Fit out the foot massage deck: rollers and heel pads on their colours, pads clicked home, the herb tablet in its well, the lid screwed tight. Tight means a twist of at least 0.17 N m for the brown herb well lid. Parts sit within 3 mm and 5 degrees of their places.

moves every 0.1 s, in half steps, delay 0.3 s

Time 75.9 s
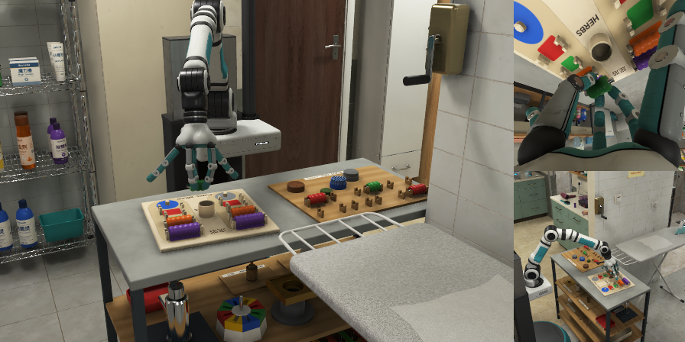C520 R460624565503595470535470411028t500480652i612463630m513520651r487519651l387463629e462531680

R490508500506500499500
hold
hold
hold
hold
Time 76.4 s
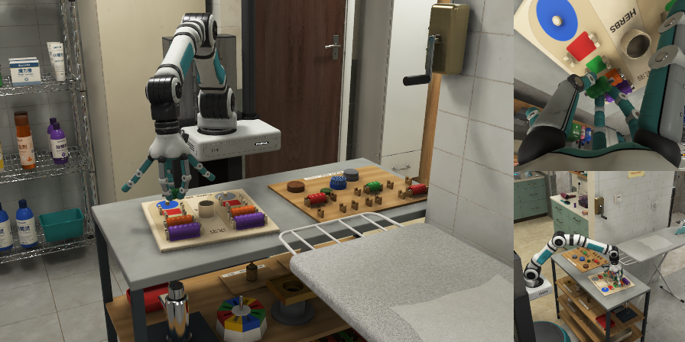C520 R447629563505599487534486407028t500480652i611463630m513520651r487519651l387463629e456540668

hold
hold
R503498504
hold
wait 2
R500522502
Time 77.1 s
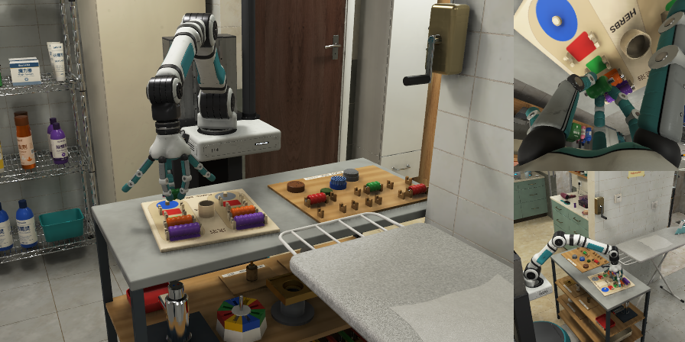C520 R448629563505599487534486407028t500480652i611463630m513520651r487519651l387463629e457539669

R500544502500498500500
R500548502
R500538500
R500530502
R500524502
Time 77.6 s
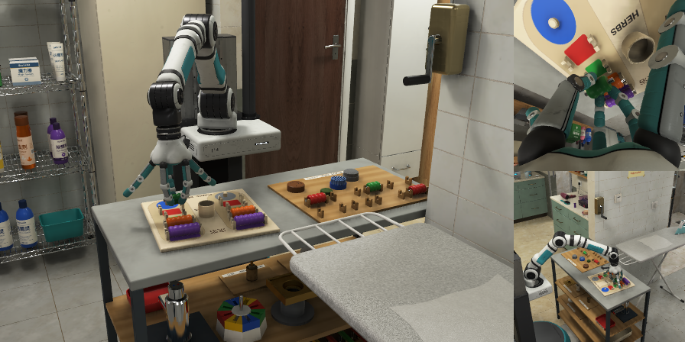C520 R448635563505599488535487407028t500480652i611463630m513520651r487519651l387463629e456541667

R501514504
R500508502
R500502502
R498500502
hold
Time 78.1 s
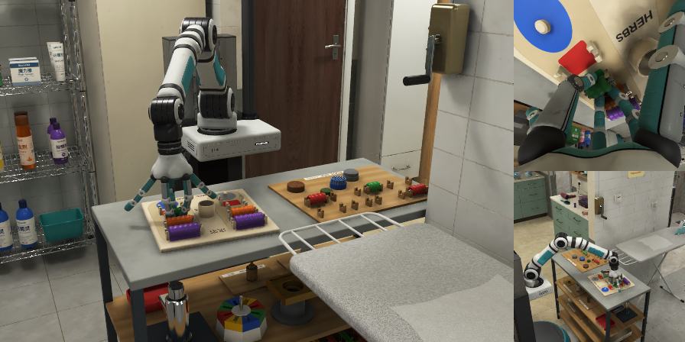C520 R448642563505599487535486407028t500480652i611463630m513520651r487519651l387463629e456543665

hold
Rt500510496i502500498m499497499r501497499l498499498
Rt500503499i501500499m500499500r500499500l499500499
R500498500t500499500i501500500m501500500r499500500l499500500
R502496500
R500488500t500499500m501500500r499500500
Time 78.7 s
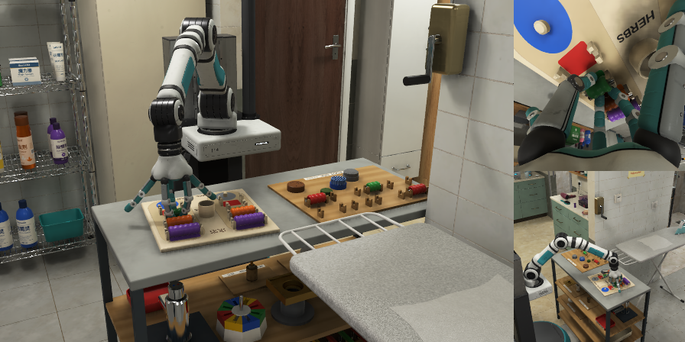C520 R448643563505599487535486407029t500481652i611464631m513520651r487520651l386463628e456543665

R500474502498500500500t500499500i500500501m501501500r499501500
R509452505496500501500t500497499i498500502m502503499r498503499
R522438511492500501500t500495497i501500500m502502498r498503498
R554444522484500502500t500496496m502502497r498502497l500500499
R584458534474500504500t500496496m503502497r497503497l501500500
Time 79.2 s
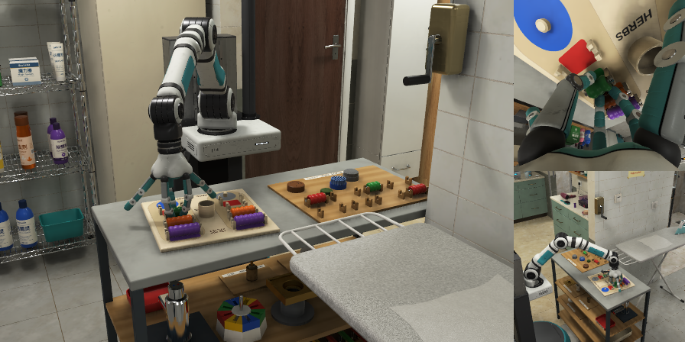C520 R448639563505599487535486407033t500477652i612464630m514521651r486521651l387463629e457541667

R601470541470498501500t500496498i502499498m504504498r497504498l499500499
R606476543467498499500t500498499m502502499r498502499
R603484541467498495500m500500499r499500500
R603488541469496493500i501500499m499498500r501498500
R603490541470496488500
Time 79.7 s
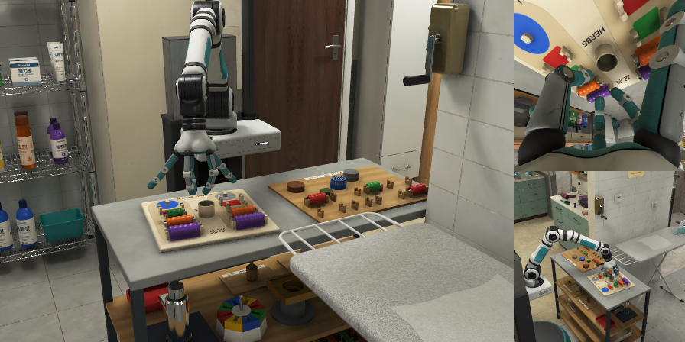C520 R467628570504594467536468412044t500471647i612464630m517524647r482525647l390464632e465528686

R603490541472496486500
R603492541473494484500
R603494541479492483500i502499498
R603496539489492483500
R603496537498492484500
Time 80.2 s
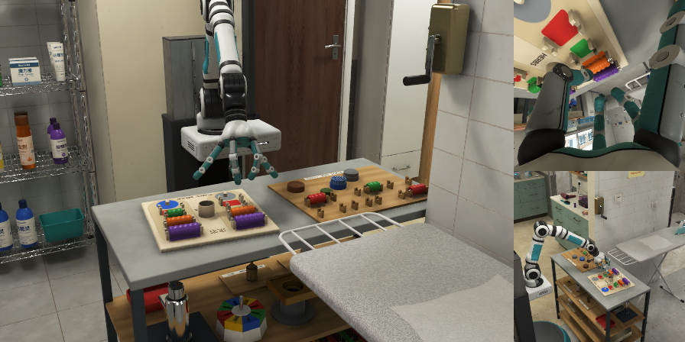C520 R496624579512580442534442426042t500471647i611464631m517523647r483523647l389464631e469522703

R605498539502492486500
R605498539504492487500
R605498539508492489500
R605498537513492492500
R607500537522494499500
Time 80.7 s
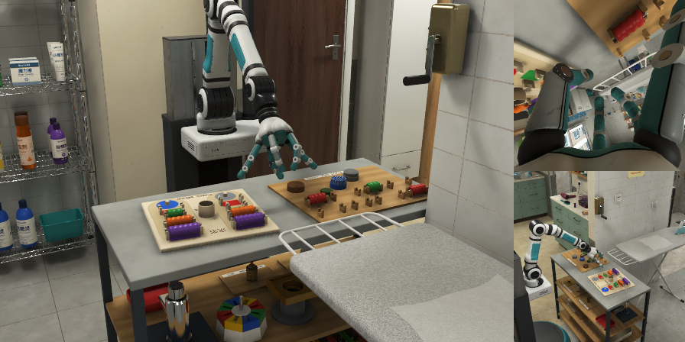C520 R524624589527574438530433433041t500471647i613463629m517523647r483523647l389464631e473522706

R607500537529494506500
R607502537530494510500
R605504537530494514500
R604506535529496516500
R602508533527498518500
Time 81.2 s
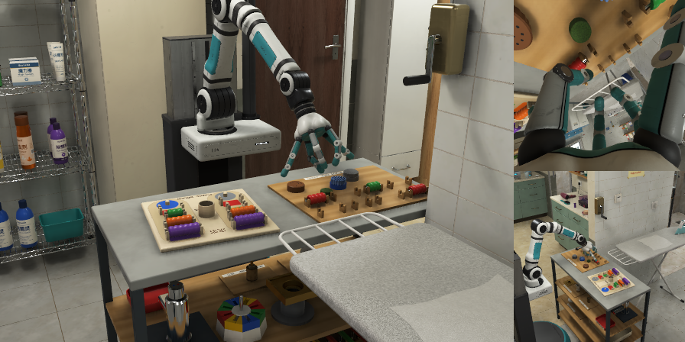C520 R553624600530583454533446423041t500471647i613463629m517523647r483523647l389464631e482525700

R592512531523498521500
R577516527521498521500
R551518519517500516500
R526516510510500511500
R507506505
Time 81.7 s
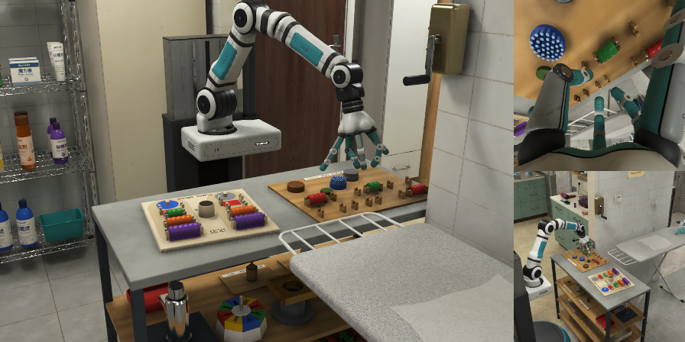C520 R580628609515596477542473414041t500471647i613463629m517523647r483523647l389464631e502536689

hold
hold
hold
hold
hold
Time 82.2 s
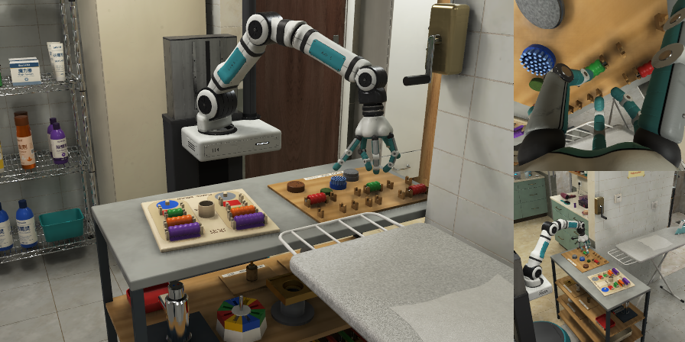C520 R585630611508598483544481412041t500471647i613463629m517523647r483523647l389464631e506540687

R496498499
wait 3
R496526501
R494552501
R496558501
R496546501
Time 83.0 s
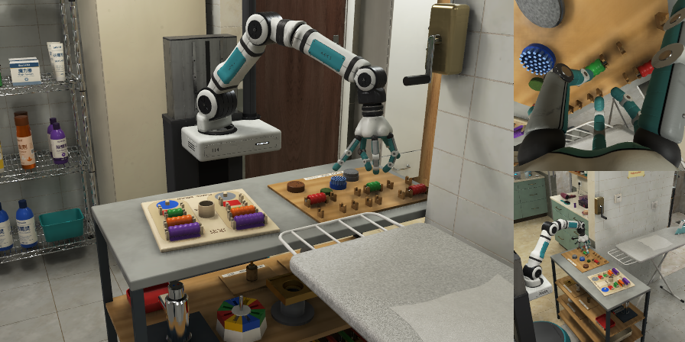C520 R585631611509598483544481412041t500471647i613463629m517523647r483523647l389464631e507540686

R498530500
R498516500
R498508502
R496502503
hold
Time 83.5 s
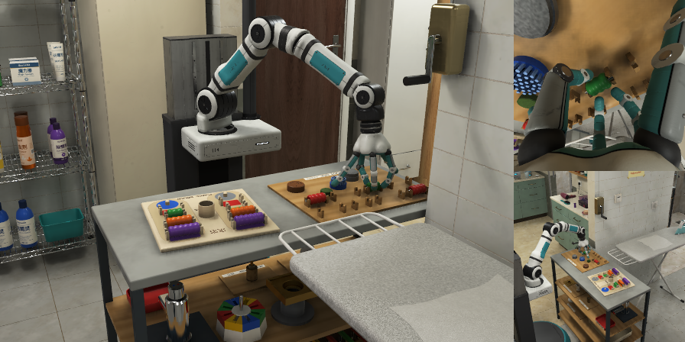C520 R585644611509598483544481412041t500471647i613463629m517523647r483523647l389464631e509543684

hold
Rt500505501i502499498m498497500r502497500
hold
Rt500505501i502499498
Rt500505500i502500497m498497500r502497500
R498498500t500505500i502500497m498497500r502497500
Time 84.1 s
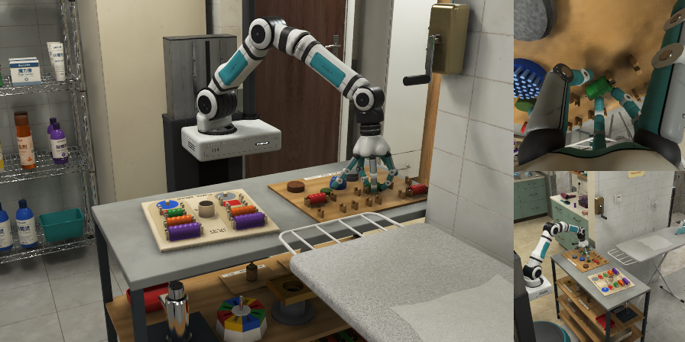C520 R585644611509598483544481412040t500472647i614463628m516522647r483523647l389464631e509543684

Rt500505500r502497500
Rt500505500i503499497m498497500r502497500
Rt500506499i503499497r502497500
Rt500506499m498497500
Rt500506499i502499497r502497500
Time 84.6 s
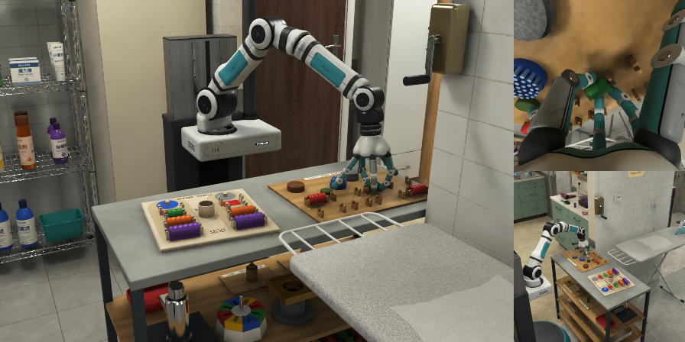C520 R585644611509598483544481412030t500479649i614463628m514519648r486519647l389464631e509543684

Ri502499497m499497500
Rt500506499m499496500r502497500
R498498500
R498490500
R498478498
